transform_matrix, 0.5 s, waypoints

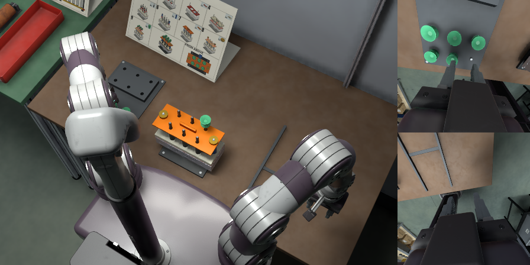R 310 -295 245, -1 0 -100, 0 -100 0, 46. L 317 475 93, 0 -1 -100, 1 -100 1, 38. Base. Camera -228 -276 1573, 38 26 -89, 52 -85 -3
right matrix: 1.000 0.004 -0.012 0.310 0.004 -1.000 -0.001 -0.295 -0.013 0.001 -1.000 0.245; gripper: 0.046
left matrix: 1.000 0.006 -0.003 0.317 0.006 -1.000 -0.014 0.475 -0.003 0.014 -1.000 0.093; gripper: 0.038
base: 0.000 0.000 0.000

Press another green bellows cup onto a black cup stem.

right matrix: 1.000 0.004 -0.013 0.310 0.004 -1.000 -0.001 -0.295 -0.013 0.001 -1.000 0.245
left matrix: 1.000 0.004 -0.005 0.309 0.004 -1.000 -0.010 0.507 -0.005 0.009 -1.000 0.069
base: -0.001 0.000 0.000
